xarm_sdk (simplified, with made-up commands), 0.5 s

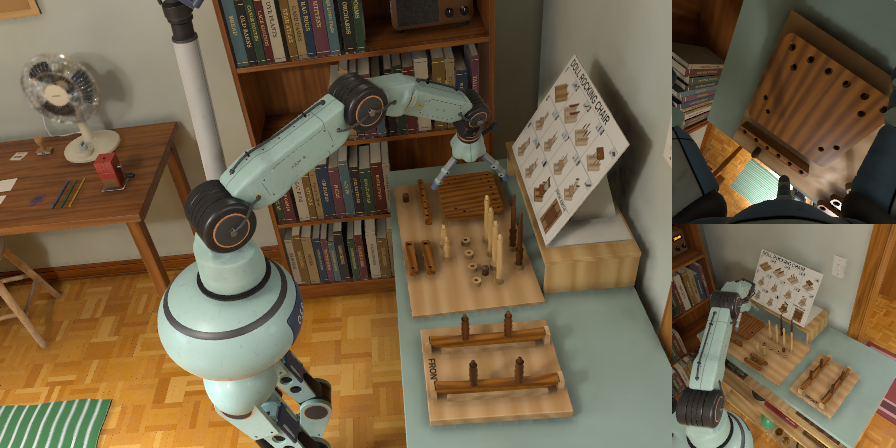R 551 450 101, -1 34 -94, 4 -94 -34, 142, tips 0 -109 127, 95 55 129, -96 56 129. Base. Camera 379 -1042 1165, -11 77 -63, 99 2 -15
arm.set_servo_cartesian([551.0, 449.7, 101.2, -160.1, 0.0, 2.3])
arm.set_gripper_position(850)
arm.move_thumb(0.0, -109.1, 127.4)
arm.move_index(95.2, 54.8, 128.9)
arm.move_middle(-95.9, 55.6, 128.6)
base.move(0.0, 0.0, 0.0)

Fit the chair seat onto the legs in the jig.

arm.set_servo_cartesian([551.5, 456.7, 80.0, -160.1, 0.0, 2.3])
arm.move_thumb(0.0, -108.9, 126.8)
arm.move_index(95.2, 54.7, 129.0)
arm.move_middle(-95.6, 55.6, 128.3)
